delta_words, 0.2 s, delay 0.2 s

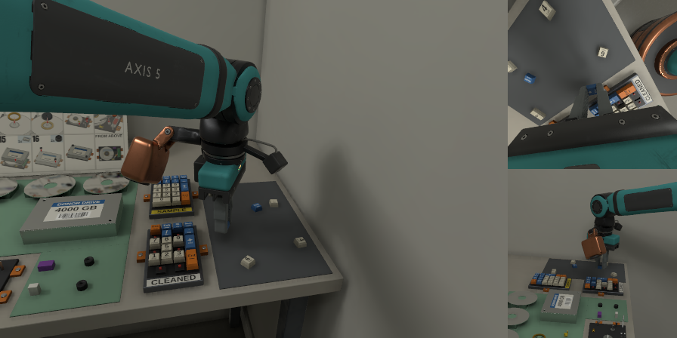R -30 325 446, 1 100 1, -20 1 -98, 17. Camera 379, 3 45 89, 100 -7 0

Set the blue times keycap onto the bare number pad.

R left 77 down 8 away 2 ccw 24 tipleft 1 close 17
